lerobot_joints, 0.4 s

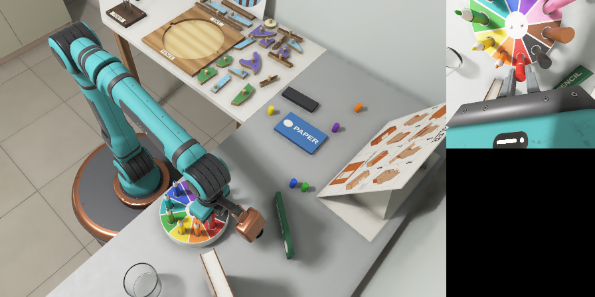R joints 23 -9 106 0 82 -9, 527 -201 137, 0 0 -100, 26 97 0, 20. Base. Camera 704 -513 1027, -22 50 -84, 92 39 -1
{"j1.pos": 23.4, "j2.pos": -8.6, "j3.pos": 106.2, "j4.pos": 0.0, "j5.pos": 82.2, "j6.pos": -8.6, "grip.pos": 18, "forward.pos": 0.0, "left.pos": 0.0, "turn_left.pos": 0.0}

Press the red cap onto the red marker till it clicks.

{"j1.pos": 23.3, "j2.pos": -8.4, "j3.pos": 107.9, "j4.pos": 0.0, "j5.pos": 80.4, "j6.pos": -8.5, "grip.pos": 0, "forward.pos": 0.0, "left.pos": 0.0, "turn_left.pos": 0.0}
